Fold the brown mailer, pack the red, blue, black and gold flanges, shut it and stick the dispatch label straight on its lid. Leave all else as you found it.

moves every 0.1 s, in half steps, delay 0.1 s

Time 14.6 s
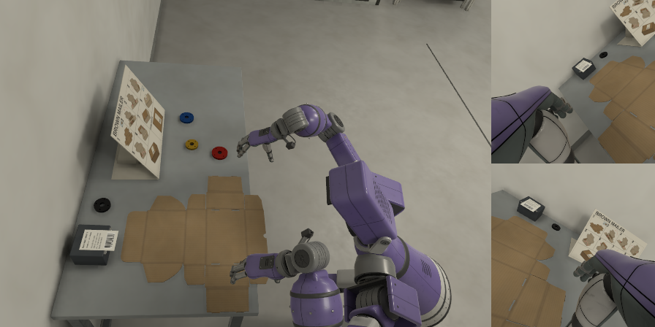C550 R537753468500600500401500515096t515488623i521606624m504606625r487607622e609746506 L534743351500600500599500485096t515512623i521394624m504394625r487393622e574733285

hold
R500496500 L500496500
R502484499e492496496 L502484499e486502509
R502468499e490488495 L502468499e479498513
R500456500e487478492 L503456501e478488517
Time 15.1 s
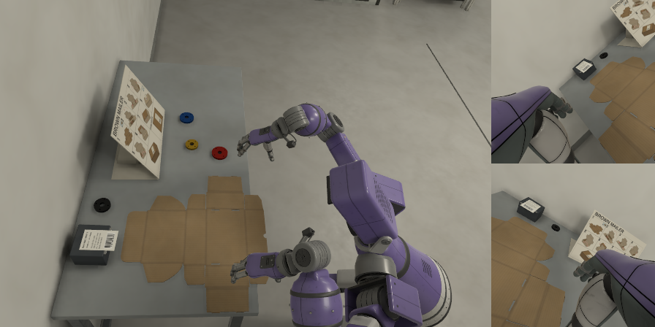C550 R537751468500600500401500515096t515488623i521606624m504606625r487607622e609746505 L534741351500600500599500485096t515512623i521394624m504394625r487393622e573733285

R500454500e489474491 L502454499e484482516
R500462500501500502500e494476494 L500462500e489480512
R500464500e496474495 L498466501e492478509
R502464499e496468495 L500464500501500502500e492476509
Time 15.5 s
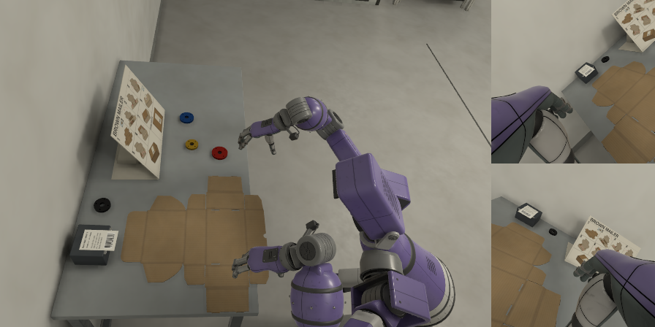C550 R537743468499600500401499515096t515488623i521606624m504606625r487607622e606741504 L534732351500600500599500485096t515512623i521394624m504394625r487393622e570730288

R500456500e496462495 L500456500e493472511
R500456500e498462494 L500456500e495468510
R500460500e498464494 L500460500e495468510
R500460500e498462494 L500460500e493468511
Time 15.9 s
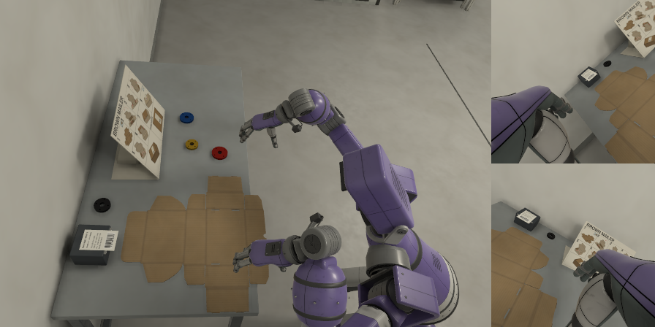C550 R537734468499600500401499515096t515488623i521606624m504606625r487607622e606733503 L534723351499600501599501485096t515512623i521394624m504394625r487393622e568724291

R498456501e498460494 L498456501e497464509
R498456501e498460494 L498458501e500460506
R498462501e499462496 L498462501e503460503
R500474500499500498500e501470497 L498472501499500498500e504466499
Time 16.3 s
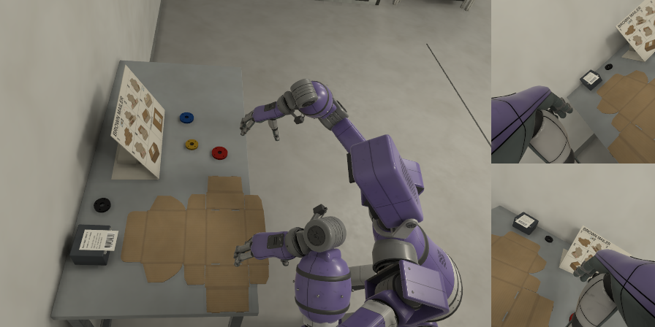C550 R537725468499600500401499515096t515488623i521606624m504606625r487607622e605725502 L534714351499600501599501485096t515512623i521394624m504394625r487393622e568717292

R498490501
hold
hold
hold
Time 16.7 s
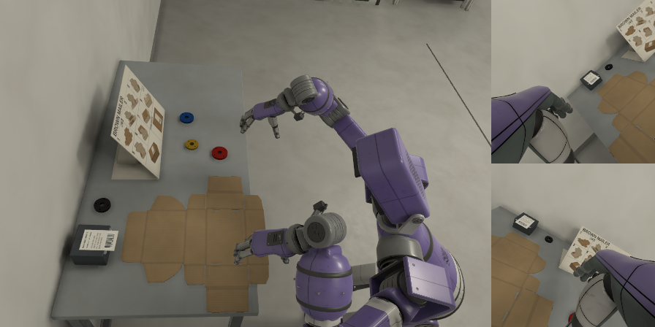C550 R537722468500600500401500515096t515488623i521606624m504606625r487607622e606722501 L534711351500600500599500485096t515512623i521394624m504394625r487393622e568713292

L500498500
hold
B500498501
B499494504
B498488507
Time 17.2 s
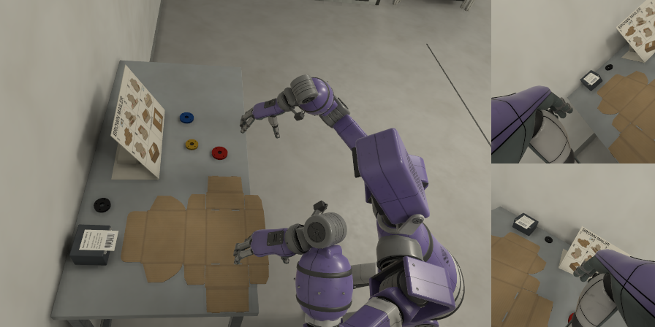C550 R537721468500600500401500515096t515488623i521606624m504606625r487607622e605722501 L534711351500600500599500485096t515512623i521394624m504394625r487393622e568712292

B497481510
B497476514
B497472517
R500500500 B496469518
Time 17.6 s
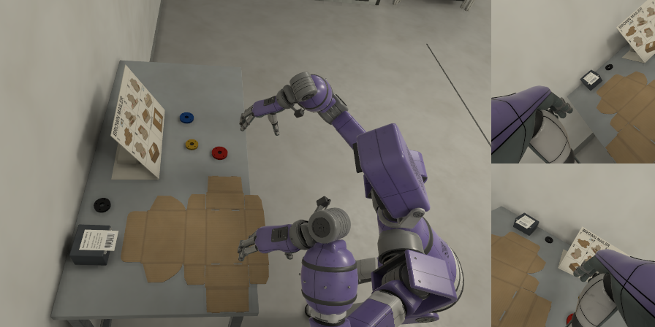C550 R537721472500600500401500512096t515488623i521606624m504606625r487607622e604722507 L537711355500600500599500488096t515512623i521394624m504394625r487393622e573712297

R499500498 B496465520
B496464521
B496464521
B495464521
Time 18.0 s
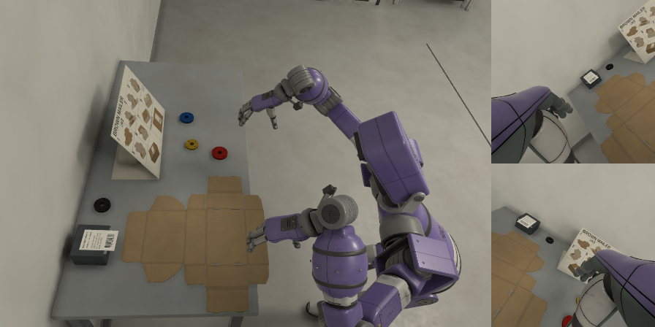C550 R535721479500600500400500506096t515488623i521606624m504606625r487607622e601722517 L542711362500600500600500494096t515512623i521394624m504394625r487393622e582712306

B495465520
B496468518
B497472516
B497476514
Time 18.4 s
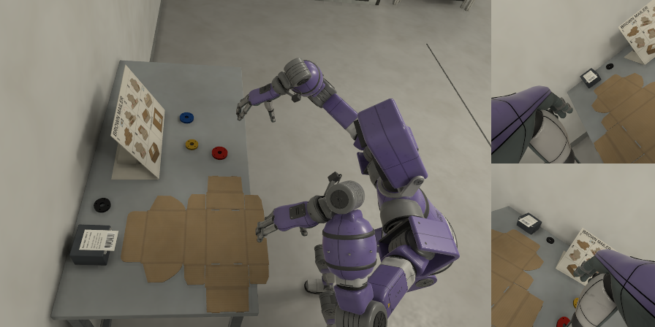C550 R534721486500600500400500500096t515488623i521606624m504606625r487607622e597722528 L548711370500600500600500500096t515512623i521394624m504394625r487393622e591712316

B497482511
B498487508
B499492505
hold
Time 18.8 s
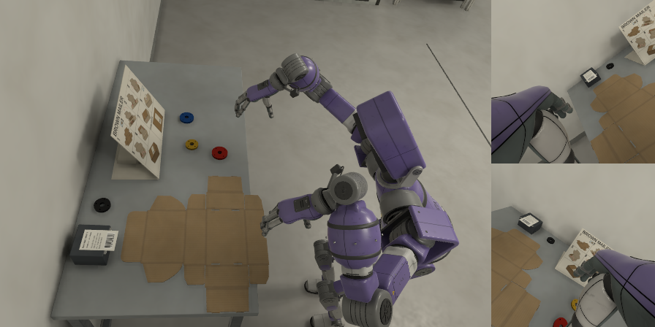C550 R533721490500600500400500497096t515488623i521606624m504606625r487607622e594722535 L551711374500600500600500503096t515512623i521394624m504394625r487393622e595712322

hold
hold
hold
hold
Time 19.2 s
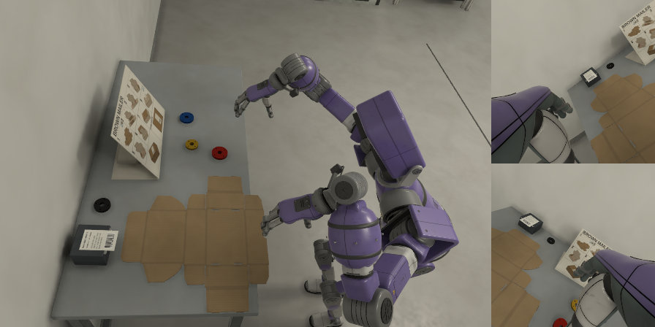C550 R532721490500600500400500496096t515488623i521606624m504606625r487607622e594722535 L551711374500600500600500504096t515512623i521394624m504394625r487393622e596712323

hold
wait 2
R499502498
R502506493495498497500
R504514486492496494500
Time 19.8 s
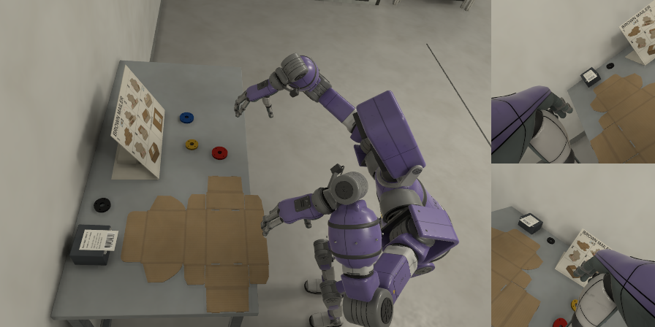C550 R532721490500600500400500496096t515488623i521606624m504606625r487607622e594722535 L551711374500600500600500504096t515512623i521394624m504394625r487393622e596712323

R506520479487496492500
R509526470481494487500
R513530460476492483500
R517534455471492480500
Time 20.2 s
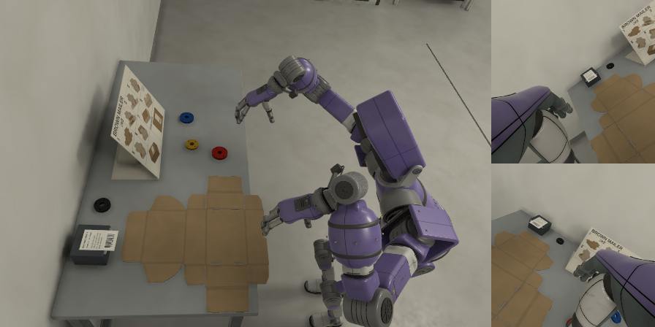C550 R534725485506599490400506493096t515488623i521606624m504606625r487607622e593724535 L551711374500600500600500504096t515512623i521394624m504394625r487393622e596712323

R522538449465492475500e503522503
R528536443459492471500
R536530440456494466500
R539524439452494461500
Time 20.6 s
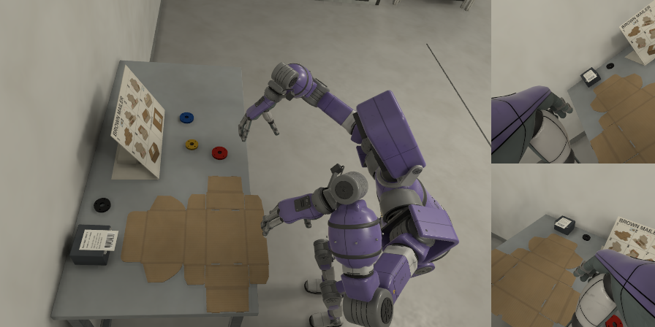C550 R539733473525591468403520483096t515488623i521606624m504606625r487607622e594729535 L551711374500600500600500504096t515512623i521394624m504394625r487393622e596712323

R545518437446496454500
R546506439444500449500
R543492444441502441500e514540506
R537478446434506433500e516540505
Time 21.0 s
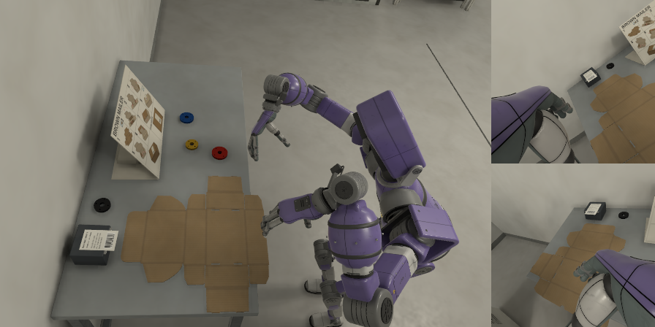C550 R550735459551561439414541469096t515488623i521606624m504606625r487607622e595738536 L551711374500600500600500504096t515512623i521394624m504394625r487393622e596712323

R518462450431514423500e515546501
R488452449427522408500e508548493
R448452449426530393500e502548487
R413468458433536389500e496542482
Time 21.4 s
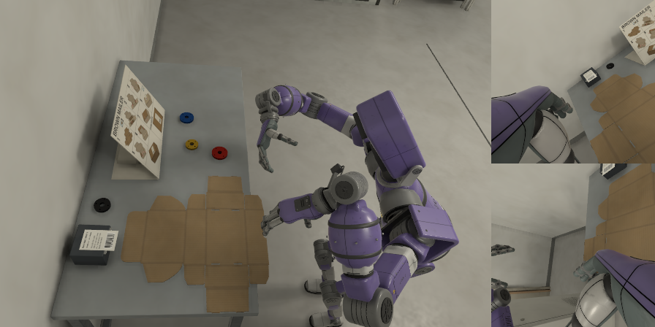C550 R554725447559491420441563449096t515488623i521606624m504606625r487607622e597747536 L551711375500600500600500504096t515512623i521394624m504394625r487393622e596712323

R389492468440536385500e493540479
R376520479445536379500e492540475
R366556488447536372500e494540475
R367594496447536368500e496540474
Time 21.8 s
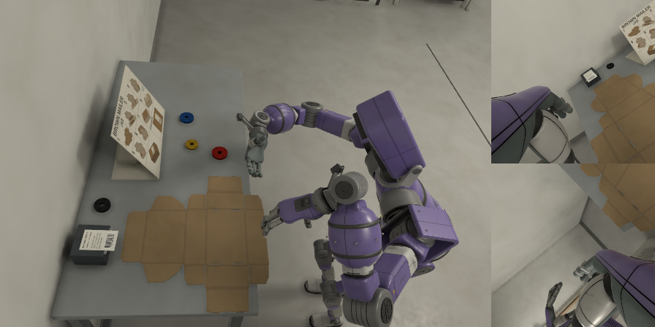C550 R534719440512432428477569431096t515488623i521606624m504606625r487607622e596756531 L551711374500600500600500504096t515512623i521394624m504394625r487393622e596712323

R379634503449536365500e498540473
R397662507450536369500e498538475
R417676516450540371500
R432662530451546379500
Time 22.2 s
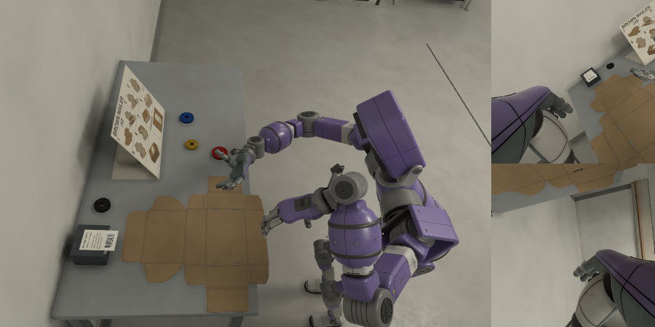C550 R501745442422447468514535408096t515488623i521606624m504606625r487607622e595764525 L551711374500600500600500504096t515512623i521394624m504394625r487393622e596712323

R444620549450550396500
R452580566448554409500e490508480
R459542574445558421500e484498484
R471520572446558429500e482496483
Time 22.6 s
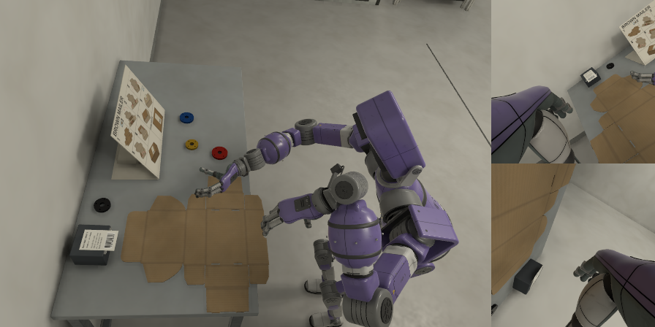C550 R488776453402518508490493401096t515488623i521606624m504606625r487607622e594769520 L551711374500600500600500504096t515512623i521394624m504394625r487393622e596712323

R486518567445556432500
R502516554446550435500
R515514541449546439500
R526512528453542444500
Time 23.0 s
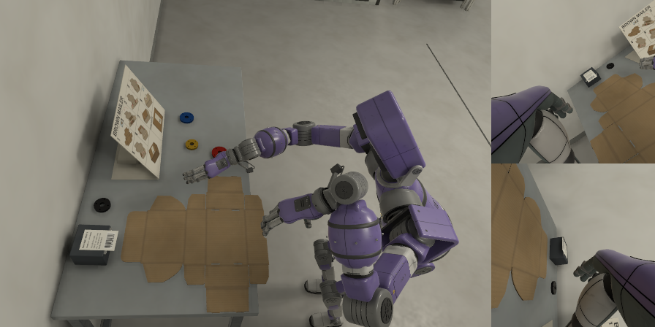C550 R485782468432569524444472422096t515488623i521606624m504606625r487607622e591768517 L551711374500600500600500504096t515512623i521394624m504394625r487393622e596712323

R529514520460540448500e490504480
R533514517465540450500e488506476
R531514513471536457500e488506476
R529514512480536462500e488506476
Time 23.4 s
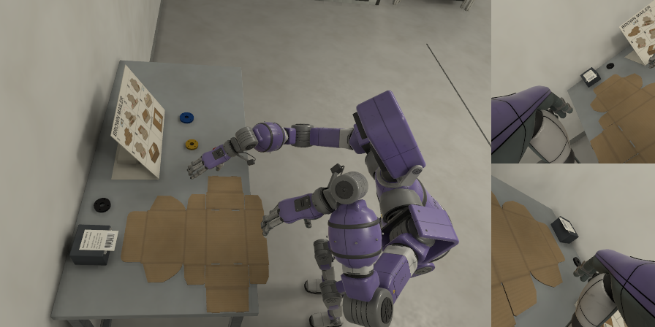C550 R493786472471595513415481452096t515488623i521606624m504606625r487607622e588768514 L551711374500600500600500504096t515512623i521394624m504394625r487393622e596712323

R525518511485534467500e490508476
R522518510491532471500e490508476
R519516508495530477500e493508477
R516516510496526482500e495508478
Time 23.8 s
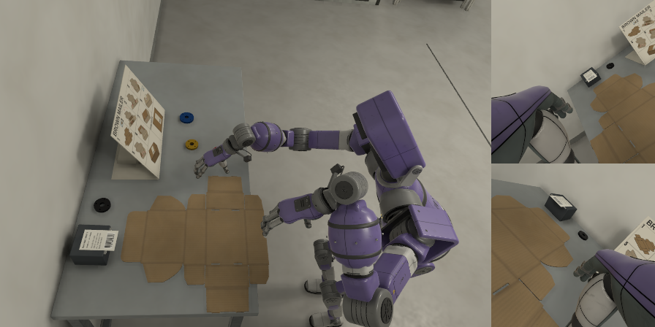C550 R500790474498600504403499476096t515488623i521606624m504606625r487607622e586770509 L551711374500600500600500504096t515512623i521394624m504394625r487393622e596712323

R513514508497520484500e496506482
R510510505500516487500e496504487
R507504502500512494500e497504490
R503502501501506496500
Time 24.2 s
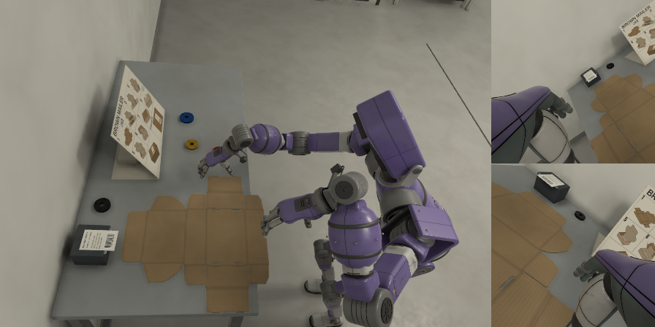C550 R503793476510600501401510491096t515488623i521606624m504606625r487607622e585771505 L551711374500600500600500504096t515512623i521394624m504394625r487393622e596712323

hold
R500500500
hold
hold
hold
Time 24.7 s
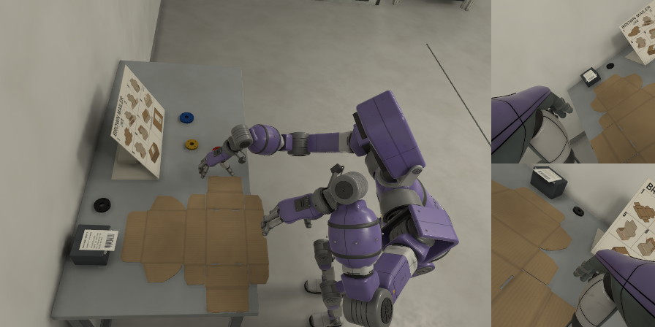C550 R504793476513599501401513495096t515488623i521606624m504606625r487607622e585772504 L551711374500600500600500504096t515512623i521394624m504394625r487393622e596712323

L492504501
L478510503503502501500e489516506
L460520506504504501500e482526510
L444534507504504501500e475540514
L431546507507504502500e473554519
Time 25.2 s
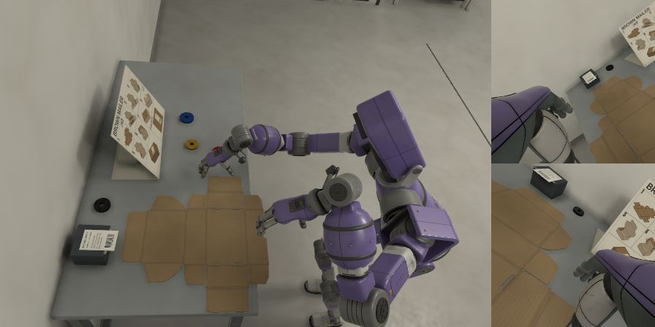C550 R504793476513599501401513495096t515488623i521606624m504606625r487607622e585772504 L548712375499600502600500503096t515512623i521394624m504394625r487393622e594715324

L422562506507504502500e471570522
L412578501507504502500e471580528
R500500500 L410596495504502501500e479592528
L413616490504500499500e485598532
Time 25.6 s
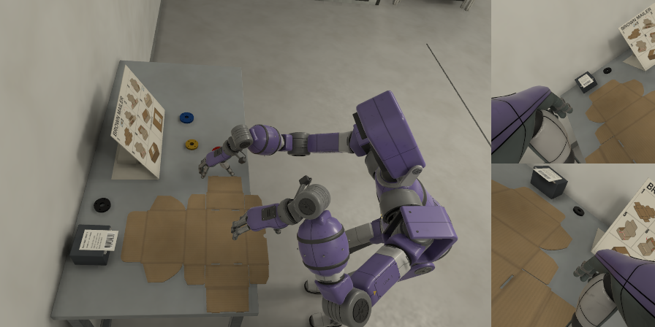C550 R504793476513599501401513495096t515488623i521606624m504606625r487607622e585772504 L530726376499600507600501499096t515512623i521394624m504394625r487393622e587729329

L421634483501498497500e494602533
L434646477498496494500e504604532
L449654472494494494500e512600532
L465654469491494492500e520594531
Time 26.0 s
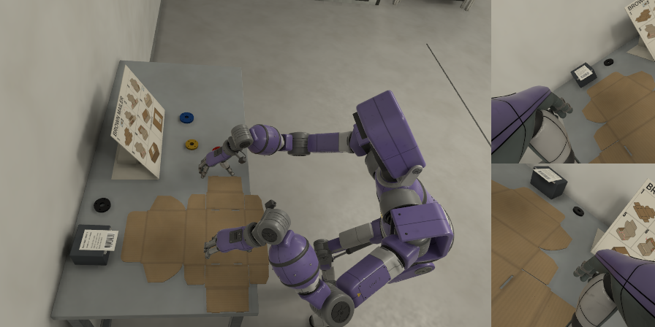C550 R504793476512599501401512495096t515488623i521606624m504606625r487607622e585772504 L513753373503600509600497500096t515512623i521394624m504394625r487393622e586750336

L482640470491494492500e526580528
L494624475493496492500e526568523
L502602479493498492500e523552518
L505572484494498494500e517536514
